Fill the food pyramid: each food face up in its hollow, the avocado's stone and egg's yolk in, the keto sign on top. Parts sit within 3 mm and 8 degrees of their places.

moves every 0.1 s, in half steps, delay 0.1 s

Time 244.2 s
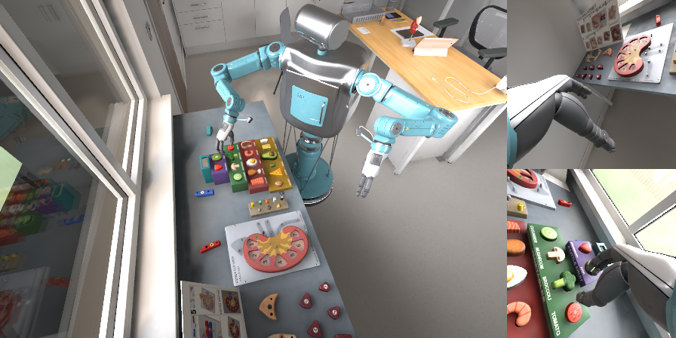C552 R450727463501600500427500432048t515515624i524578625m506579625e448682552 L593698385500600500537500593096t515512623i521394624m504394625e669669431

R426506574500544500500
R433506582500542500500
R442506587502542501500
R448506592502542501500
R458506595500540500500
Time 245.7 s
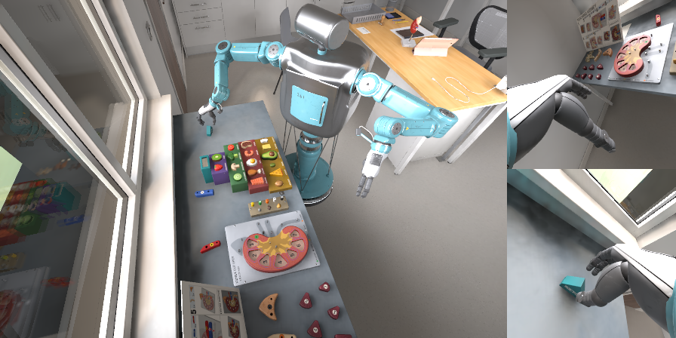C552 R423740521500600500401500511048t515515624i524578625m506579625e452672589 L593698385500600500537500593096t515512623i521394624m504394625e669669431

hold
hold
R496514499t500506500i500495500m500495500
R494526498500498500500
R497530498i500495500m500495500
R498526499t500505500i500495500m500495500
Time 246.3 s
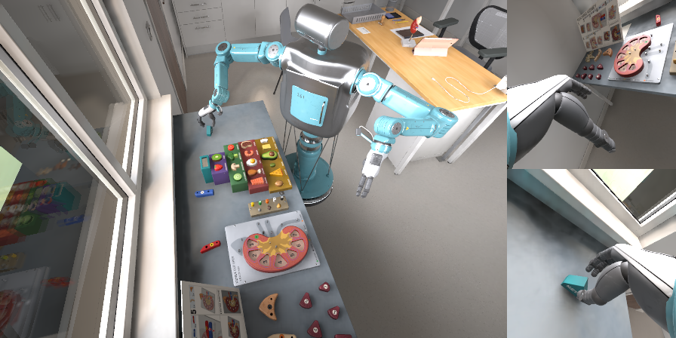C552 R422744521501600500400501510038t515520625i524574625m506574625e452674588 L593698385500600500537500593096t515512623i521394624m504394625e669669431

R500526500t500504500i500495500m500495500
R500524500t500504500i500495500m500495500
R500522500t500504500i500495500m500495500
R500522500t500505500i500495500m500495500
R500514500t500505500i500495500m500495500
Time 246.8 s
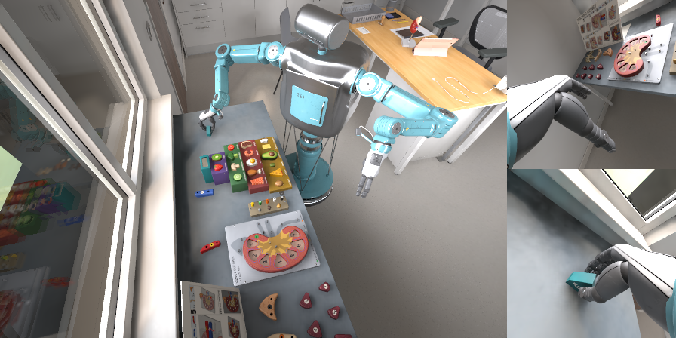C552 R422750521501600500400501510025t515526625i524566625m506566625e452676587 L593698385500600500537500593096t515512623i521394624m504394625e669669431

R500504500t500505500i500495500m500495500
Rt500500499i500495500m500495500
Rt500504499i499499500m500499499
Rt501508498i499498499m500498498
R500498500t501514497i499497499m500497498
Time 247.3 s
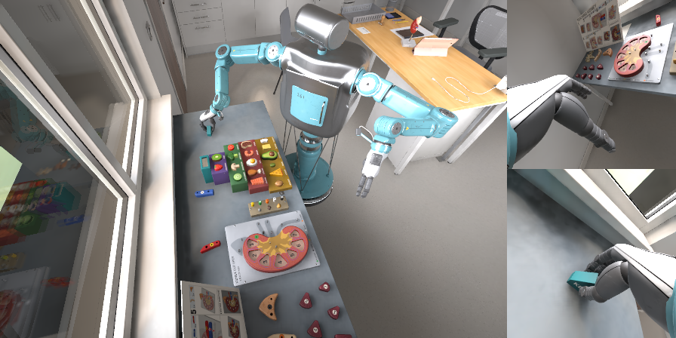C552 R422751521500600500400500510021t515527624i524563626m506564625e452677587 L593698385500600500537500593096t515512623i521394624m504394625e669669431

R500484500t501512497i499496498
R501464496i499495498m500495498
R502440481500498503500i499494498m500494498
R503424464502496501500
R504424440500492500500
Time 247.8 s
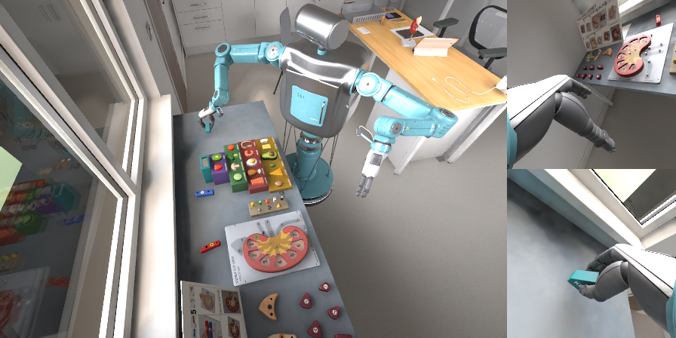C552 R422739517500600500400499508020t515529624i524564625m507564625e451674586 L593698385500600500537500593096t515512623i521394624m504394625e669669431

R506434421500490500500
R508446407500490500500e480516423
R509458398500490500500e481514411
R509464395500488500500
R509468395500488500500
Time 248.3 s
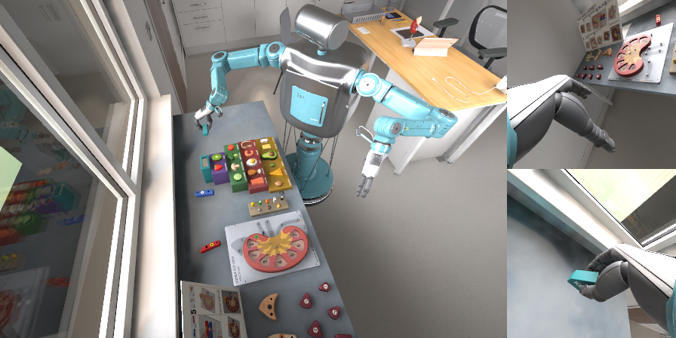C552 R424725492500600500400500498019t515529624i524564625m507564625e447678566 L593698385500600500537500593096t515512623i521394624m504394625e669669431

R511470396500488500500
R510470393500488500500
R509470395499488502500
R509470395499488502500
R510474393499488502500
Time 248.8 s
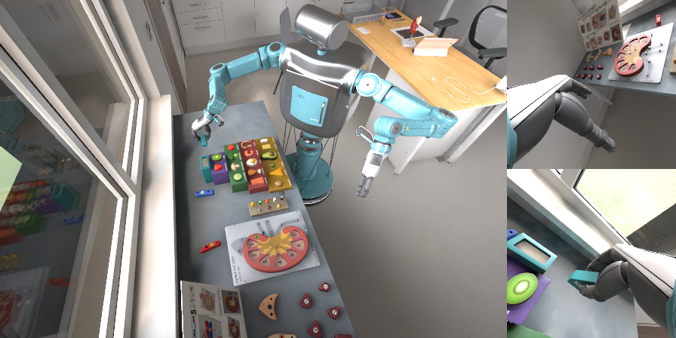C552 R427717464500600501401500487019t515529624i524564625m507564625e449679539 L593698385500600500537500593096t515512623i521394624m504394625e669669431

R510480393499490502500e529480408
R510496403499490502500
R508510419500490500500
R502524448
R500530477497498500500
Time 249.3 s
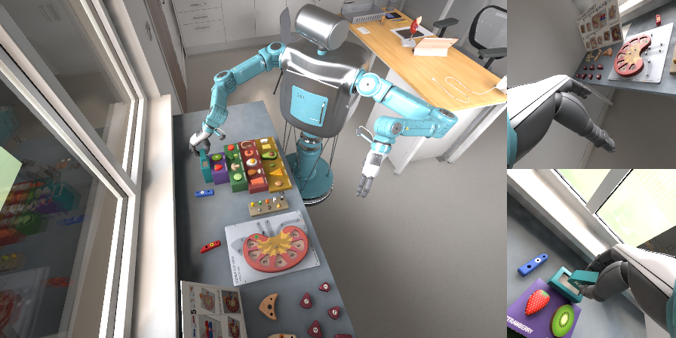C552 R429717441500600501402500479019t515529624i524564625m507564625e457676519 L593698385500600500537500593096t515512623i521394624m504394625e669669431

R499522494
R498508499
R500502500
hold
hold
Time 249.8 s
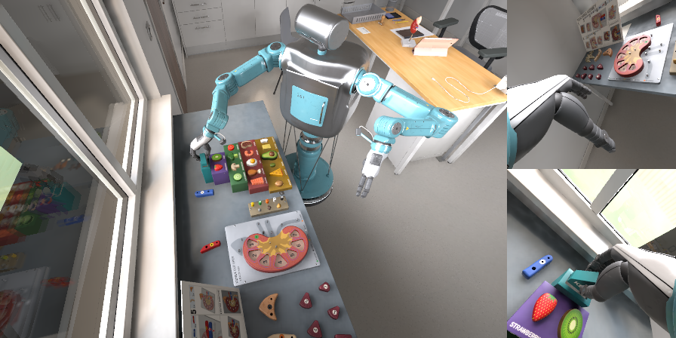C552 R429720440500600500402500479019t515529624i524564625m507564625e458677518 L593698385500600500537500593096t515512623i521394624m504394625e669669431

hold
R502504501
R502506501500498500500
R502508501
R502506501
R500508500
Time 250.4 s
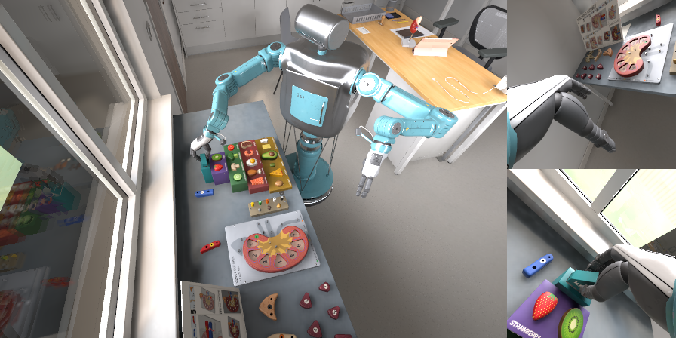C552 R429721440500600500402500478019t515529624i524564625m507564625e458678519 L593698385500600500537500593096t515512623i521394624m504394625e669669431

R500508500
R500508500
R500508500
hold
hold
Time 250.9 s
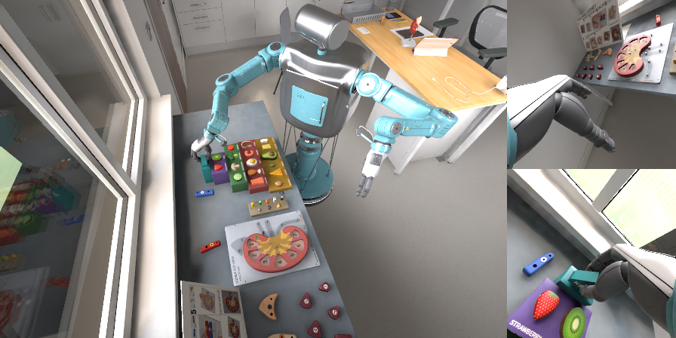C552 R429724440500600500402500478019t515529624i524564625m507564625e458679519 L593698385500600500537500593096t515512623i521394624m504394625e669669431

hold
R500502500t500505499i500498500m499497499
Rt500501500i500499500m500499500
R500500500t500499500i500501500m500501500
Rt500498500i500502500m500502500
R500498500t500498500i500503500m500503500
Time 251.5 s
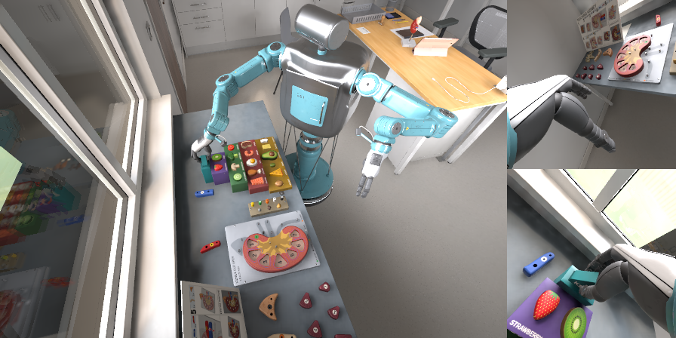C552 R429724440500600500402500478023t515527625i524565625m507565625e458679519 L593698385500600500537500593096t515512623i521394624m504394625e669669431

R500494500t500497500i500503500m500503500
R500482500t500493500i500507500m500508500
R500468500i500507500
R502446501
R508432503
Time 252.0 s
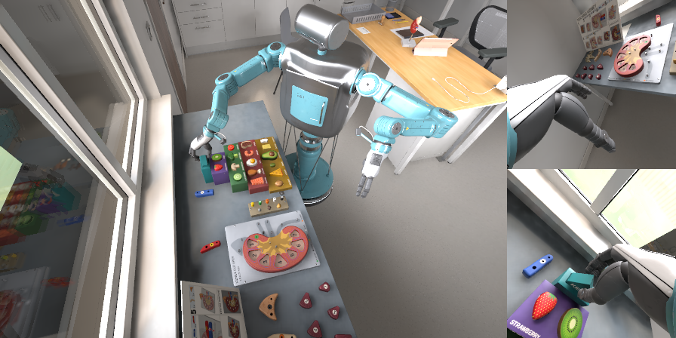C552 R430717440500600500402500478038t515520624i524573625m507573625e457677519 L593698385500600500537500593096t515512623i521394624m504394625e669669431

R529438515e488472509
R556454526e485482519
R577468538
R589478542
R594488546e493498515
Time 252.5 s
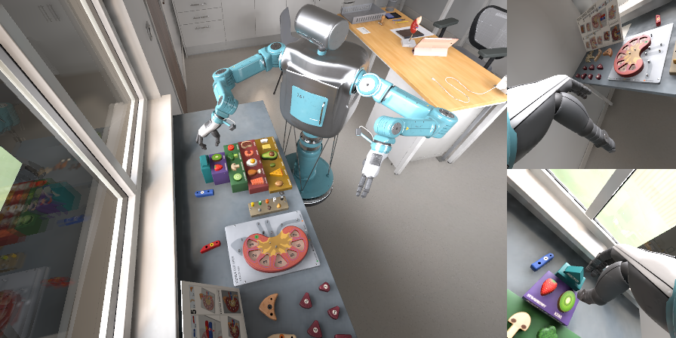C552 R445705447499600499402499478039t515520624i524574625m507574625e454673523 L593698385500600500537500593096t515512623i521394624m504394625e669669431

R595494544e491478511
R591496543e492462507
R583498540e496458499
R563498530e498462499
R542502521e501472496
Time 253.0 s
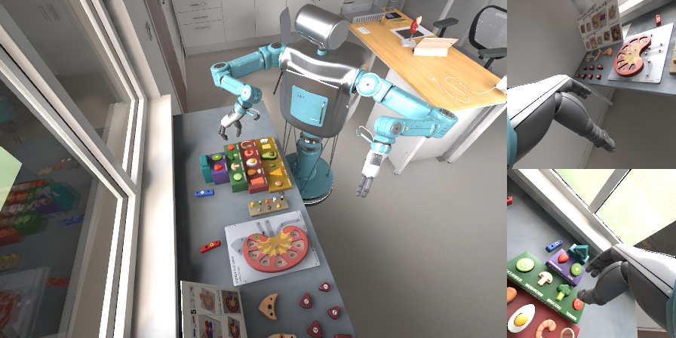C552 R467703458499600499402499478039t515520624i524574625m507574625e453665525 L593698385500600500537500593096t515512623i521394624m504394625e669669431

R521502509e500484500
R506502502
hold
hold
hold
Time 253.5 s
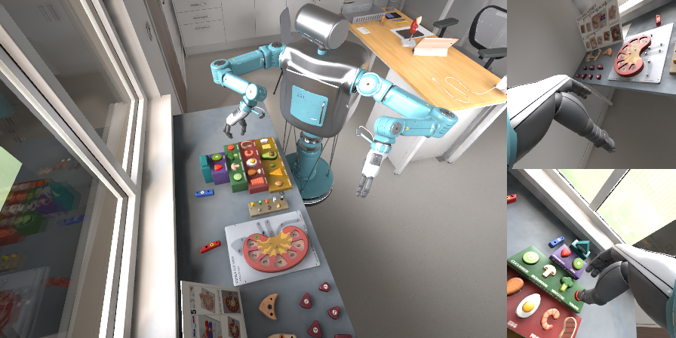C552 R470704459500600500402500478039t515520624i524574625m507574625e453663525 L593698385500600500537500593096t515512623i521394624m504394625e669669431

hold
hold
hold
hold
hold
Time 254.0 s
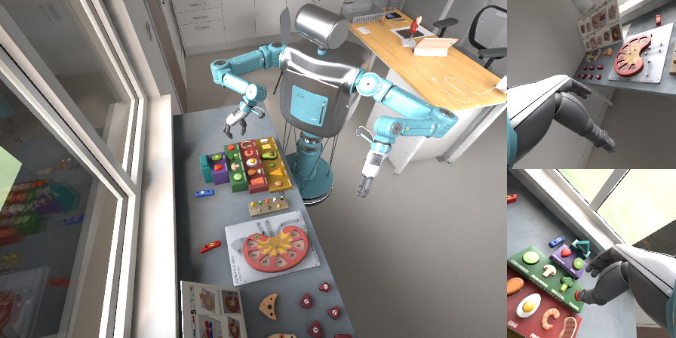C552 R470704459500600500402500478039t515520624i524574625m507574625e453663525 L593698385500600500537500593096t515512623i521394624m504394625e669669431

done
